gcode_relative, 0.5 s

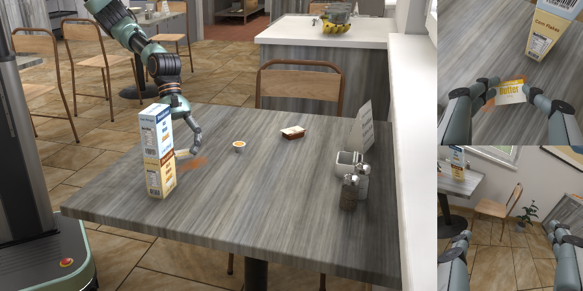R 401 -256 911, 81 48 -34, 58 -72 38, 126, tips 0 -75 146, 12 74 147, -12 74 147. L 527 465 792, 54 -4 -84, -22 -97 -10, 38, tips 0 29 146, 12 -24 146, -12 -30 147. Camera 1426 164 1252, -82 37 -43, 42 91 -3

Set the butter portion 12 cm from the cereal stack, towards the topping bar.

T1 G91 G1 X0.2 Y-0.2 Z-0.2
T2 G91 G1 X10.8 Y-6.3 Z-23.7 A0.2 B-0.1 C4.7 S22.8
